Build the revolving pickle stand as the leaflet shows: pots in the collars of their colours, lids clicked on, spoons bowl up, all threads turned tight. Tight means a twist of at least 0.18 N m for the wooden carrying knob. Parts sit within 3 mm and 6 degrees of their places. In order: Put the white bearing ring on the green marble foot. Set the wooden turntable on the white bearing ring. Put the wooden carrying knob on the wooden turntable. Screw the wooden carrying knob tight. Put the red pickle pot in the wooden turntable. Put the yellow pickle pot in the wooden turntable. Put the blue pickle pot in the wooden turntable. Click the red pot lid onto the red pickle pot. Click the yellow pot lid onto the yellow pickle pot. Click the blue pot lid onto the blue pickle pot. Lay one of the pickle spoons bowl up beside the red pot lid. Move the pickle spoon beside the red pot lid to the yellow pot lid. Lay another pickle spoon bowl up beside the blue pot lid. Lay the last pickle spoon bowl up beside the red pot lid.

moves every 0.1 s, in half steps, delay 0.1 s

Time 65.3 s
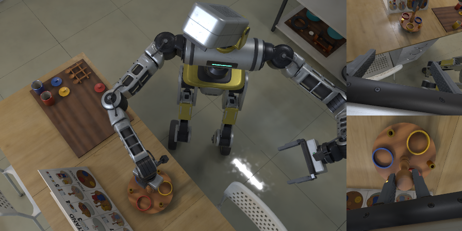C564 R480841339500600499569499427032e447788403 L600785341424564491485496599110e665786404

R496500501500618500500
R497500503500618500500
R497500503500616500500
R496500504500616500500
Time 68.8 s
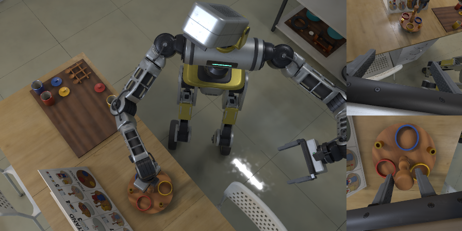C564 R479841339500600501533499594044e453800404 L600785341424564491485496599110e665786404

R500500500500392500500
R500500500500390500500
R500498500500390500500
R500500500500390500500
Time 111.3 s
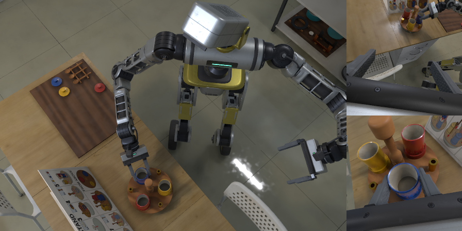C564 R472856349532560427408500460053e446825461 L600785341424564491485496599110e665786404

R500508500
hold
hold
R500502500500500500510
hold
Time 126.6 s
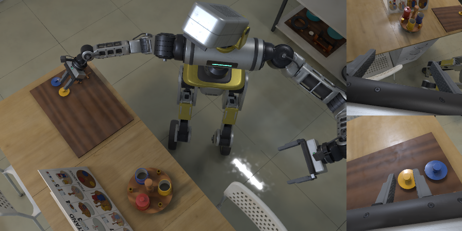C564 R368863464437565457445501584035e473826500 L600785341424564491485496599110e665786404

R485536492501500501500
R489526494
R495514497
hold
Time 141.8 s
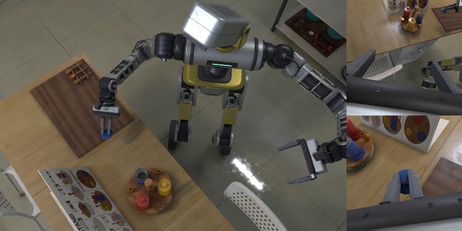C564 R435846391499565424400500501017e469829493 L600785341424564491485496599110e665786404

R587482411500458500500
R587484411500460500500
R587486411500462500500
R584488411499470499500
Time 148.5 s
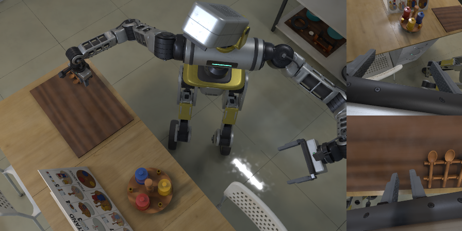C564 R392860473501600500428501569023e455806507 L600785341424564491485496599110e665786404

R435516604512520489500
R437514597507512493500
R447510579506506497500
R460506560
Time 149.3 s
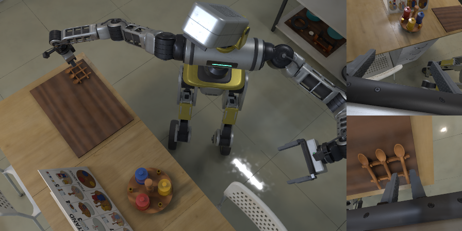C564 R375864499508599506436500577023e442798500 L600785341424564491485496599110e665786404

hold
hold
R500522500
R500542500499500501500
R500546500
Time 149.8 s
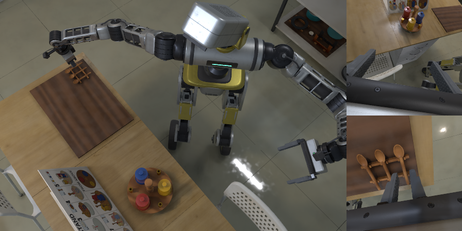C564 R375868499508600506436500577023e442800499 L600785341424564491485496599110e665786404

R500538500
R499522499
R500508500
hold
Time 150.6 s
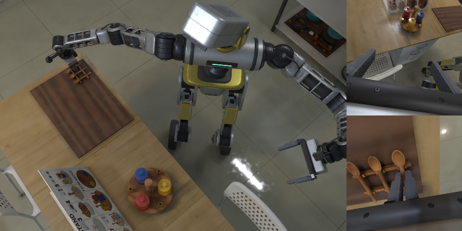C564 R375874499507600505436500577007e441802497 L600785341424564491485496599110e665786404

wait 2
R500482500
R502464496e508494515
R513458478
R522460456500498500500
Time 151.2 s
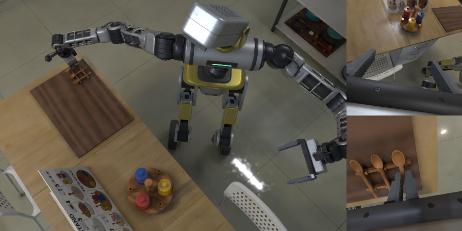C564 R375869498506600505436500577007e443801500 L600785341424564491485496599110e665786404

R532462428497494503500
R542466406493490507500
R548470395487484512500e540526521
R550474388482478516500e543532515
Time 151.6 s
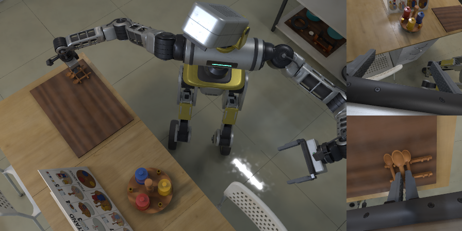C564 R383861481502600503432499573007e451804506 L600785341424565491485496599110e665786404

R549478384475470520500e543534509
R548480382471466521500e544536507
R549482381466464522500
R551482380465462521500
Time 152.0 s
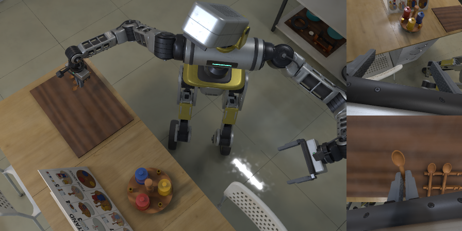C564 R394856457488598483417500556007e460811508 L600785341424565491485496599110e665786404

R551482380462462518500
R552482378460462515500
R555484378460462512500
R556484380461462511500
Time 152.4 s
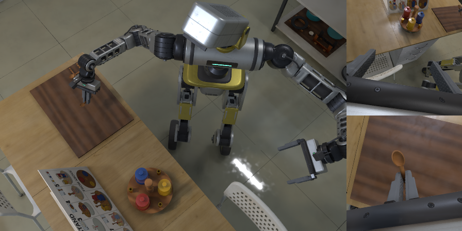C564 R407851427486585449404500528007e466818504 L600785341424565491485496599110e665786404

R558482381460462509500e512540462
R559482383459462505500e511540455
R562484383459462502500e503538449
R563484384459462499500
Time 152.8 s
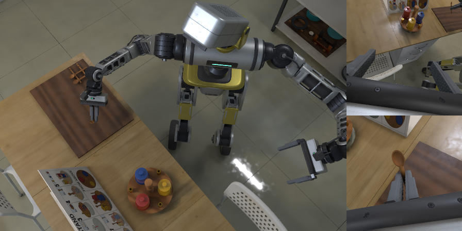C564 R418848405498568427400500503007e467827495 L600785341424564491485496599110e665786404

R563484387459462496500
R563484387459462494500
R564486389461464489500e493532415
R564486392462464488500e495530405
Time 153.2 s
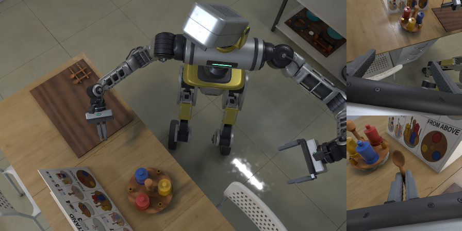C564 R432845380523543413403500474007e466834480 L600785341424565491485496599110e665786404

R565488393464464487500e496524399
R564490394468468486500e497516395
R562494396475474487500e501508397
R562498399484482491500e507502403
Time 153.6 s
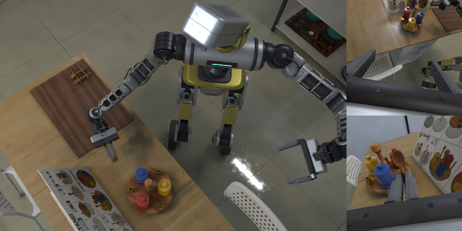C564 R446842357549517414413500451007e465837457 L600785341424565491485496599110e665786404

R557504408489488494500e513500419
R550510423e516500434
R534512445
R522508467500500500500
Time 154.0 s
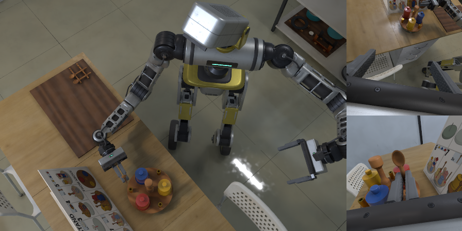C564 R458843338556508417417500444007e468837443 L600785341424565491485496599110e665786404

R511504485
hold
hold
hold
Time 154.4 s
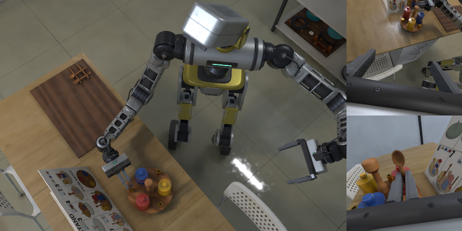C564 R460844335556509418417500444007e469837441 L600785341424564491485496599110e665786404

R499502501
R499506501501500499500
R499508501
R499510501
R500510500
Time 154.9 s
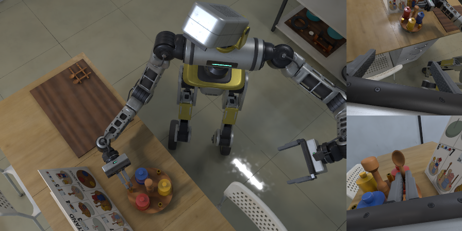C564 R460845336556509418417501444007e469837441 L600785341424564491485496599110e665786404

R500510500
R500510500
R500510500
R500510500
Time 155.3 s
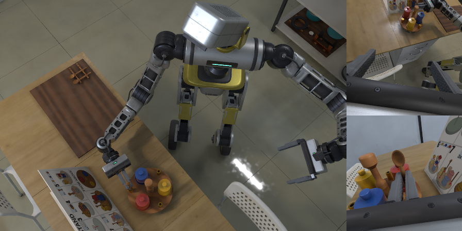C564 R460847336556509418417501444007e469837441 L600785341424564491485496599110e665786404

hold
hold
hold
R500514500
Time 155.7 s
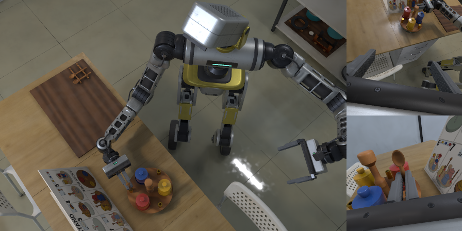C564 R460848336556509418417501444007e469837441 L600785341424564491485496599110e665786404

R500526500
R500526500499500499500
R500520500
hold
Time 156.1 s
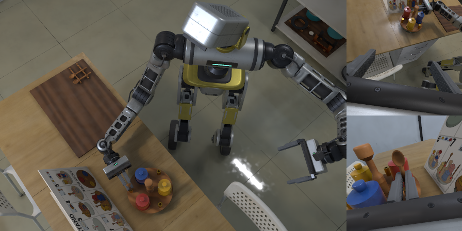C564 R460853336556508418417501444007e470837439 L600785341424564491485496599110e665786404

R500504500
hold
hold
R500500500500500500517
hold
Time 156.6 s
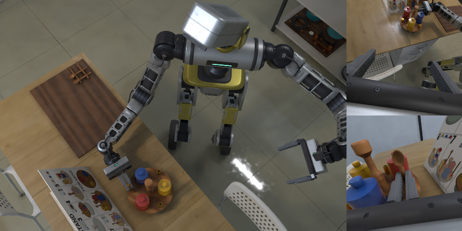C564 R460854336556508418417501444007e470837439 L600785341424564491485496599110e665786404

hold
hold
hold
hold
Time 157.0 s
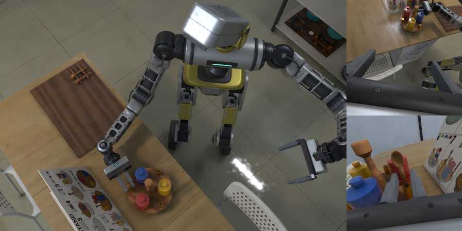C564 R460854336556508418417501444024e470837439 L600785341424564491485496599110e665786404

hold
hold
hold
R491494514
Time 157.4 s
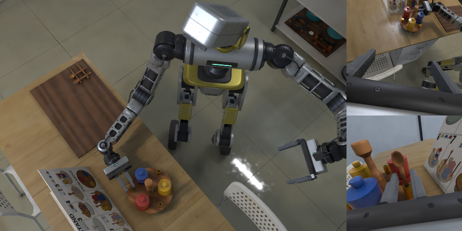C564 R460854336556508418417501444024e470837439 L600785341424564491485496599110e665786404

R479486527
R467468532
R464452529501498501500
R474448516512484511500
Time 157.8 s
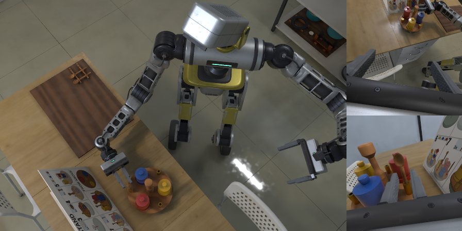C564 R455849341556508418417501444024e466837445 L600785341424564491485496599110e665786404

R487456504526470520500
R499468499532460530500e426442453
R503484500533452537500e433432437
R503490500532450541500e443426427
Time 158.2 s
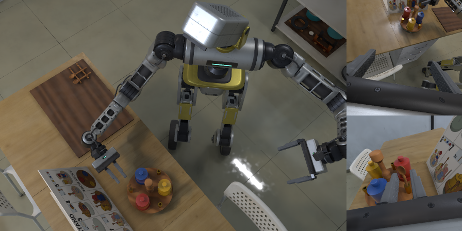C564 R453841342570533437433500426024e451825436 L600785341424564491485496599110e665786404

R500492503530450546500e459424424
R500490500524450548500
R499490499520450549500
R499490499515452553500
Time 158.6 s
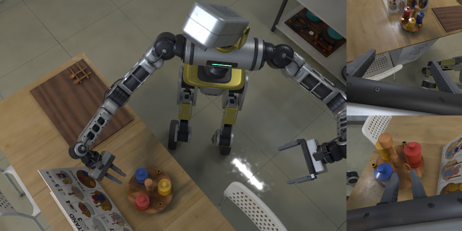C564 R453839342569567474465500406024e445809419 L600785341424565491485496599110e665786404

R499488496511452554500
R500488492506450554500
R501490489500450554500
R502492487494450554500e504472478
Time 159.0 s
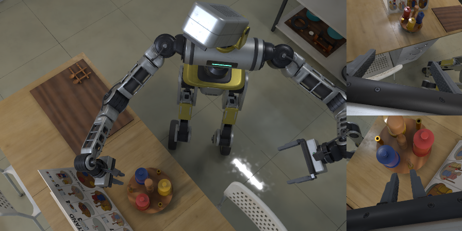C564 R452836341536593502507500400024e447799409 L600785341424565491485496599110e665786404

R505494485492452551503
R515498484488458543500
R528502483488466532500
R530508489493482519500
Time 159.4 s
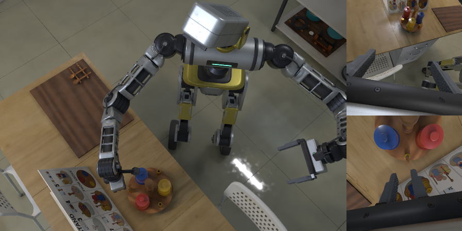C564 R455836338505600501536499407027e448797407 L600785341424564491485496599110e665786404

R527512494
R516510499500500500500
hold
hold
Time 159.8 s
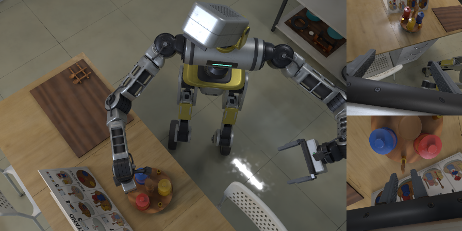C564 R459837337499600500541500409027e449798406 L600785341424564491485496599110e665786404

R500516503
R498536504
R498550504
R501552501500500497500
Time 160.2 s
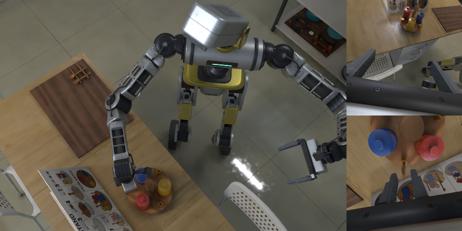C564 R459842337500600500540500409027e449800408 L600785341424564491485496599110e665786404

R503546500
R500536500
R500518500
R500506500
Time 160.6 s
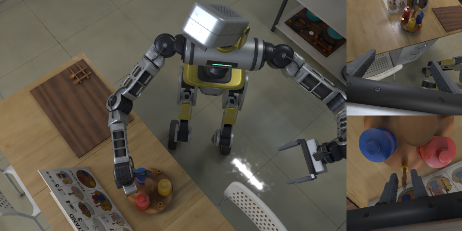C564 R459851337501600500540500409027e450803409 L600785341424564491485496599110e665786404

hold
R500500500500500500473
hold
hold
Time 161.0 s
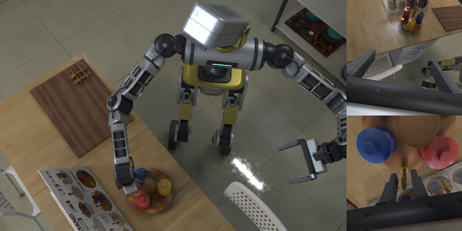C564 R459852337501600500541499409007e450803409 L600785341424564491485496599110e665786404

hold
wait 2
R500482500
R500464500
R500454500e499490496
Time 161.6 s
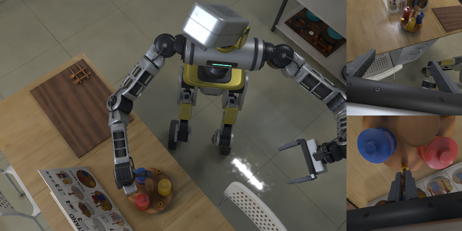C564 R459849337501600500540499409006e449801408 L600785341424564491485496599110e665786404

R504452499
R516446494501502501500
R528440486501510501500
R539440481500536500500e510464472
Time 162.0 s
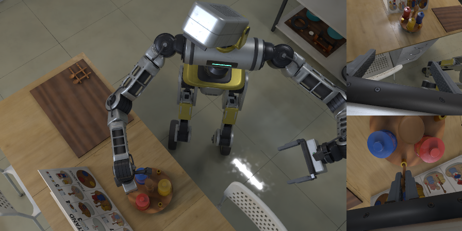C564 R461838336501600500539500408006e451798405 L600785341424564491485496599110e665786404

R545446478500562500500e506452473
R548458476500574500500e516458470
R552472475500576500500e524468470
R554494473500576500500e533482471
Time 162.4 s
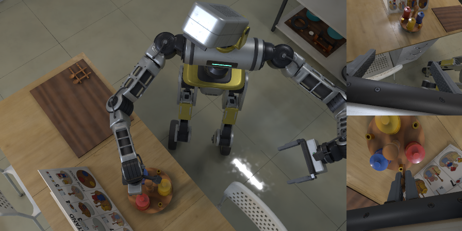C564 R471827332500600500494500400006e454789398 L600785341424565491485496599110e665786404

R554512473499576499500e540502475
R549530477499576499500
R544542480500574500500
R542550478500560500500
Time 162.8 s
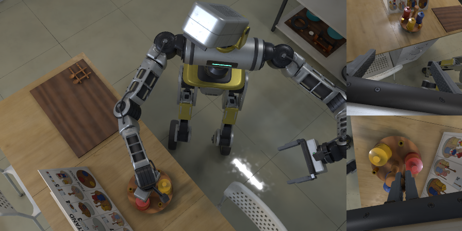C564 R483831326500600500441500419006e463791394 L600785341424564491485496599110e665786404

R542550478499542501500
R532540485499522501500
R519526491
R509512495
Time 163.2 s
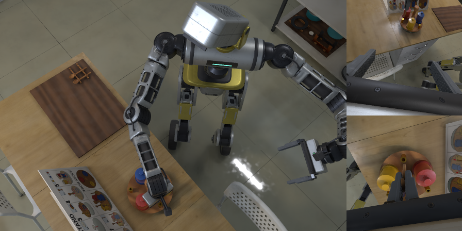C564 R490840322500600499422499437006e470793391 L600785341424564491485496599110e665786404

hold
hold
hold
hold
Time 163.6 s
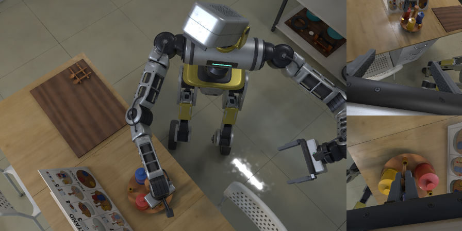C564 R491841322500600499422499437006e471793391 L600785341424564491485496599110e665786404

R499504499499500499500
R497508497497500497500
R497510500497500497500
R500510500
R500510500
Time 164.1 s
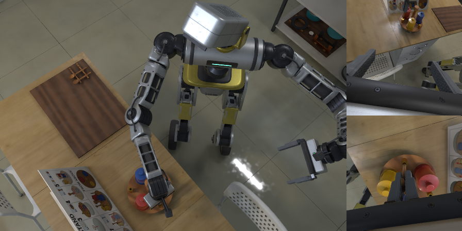C564 R491843322501600498422500437006e470795392 L600785341424564491485496599110e665786404

R500510500
R500510500
R500510500
hold
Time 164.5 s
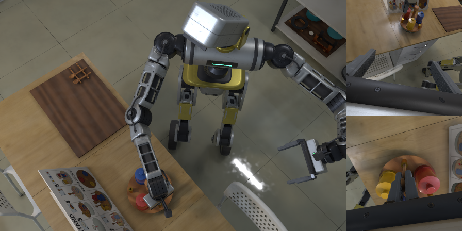C564 R491845322501600498422500437006e470795392 L600785341424564491485496599110e665786404

R500502500
hold
hold
R500514500
R500528500
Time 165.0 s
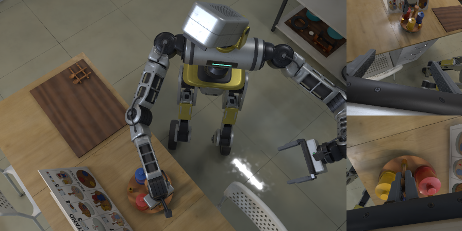C564 R491847322501600498422500437006e470796392 L600785341424564491485496599110e665786404

R500530500
R500520500
R500512500
hold
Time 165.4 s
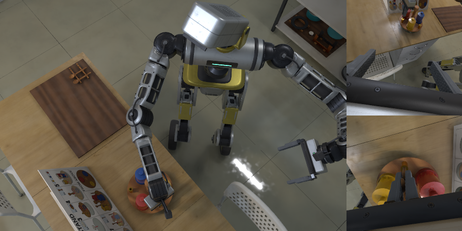C564 R491851322501600498422500437006e471797392 L600785341424564491485496599110e665786404

hold
hold
R500500500500500500518
hold
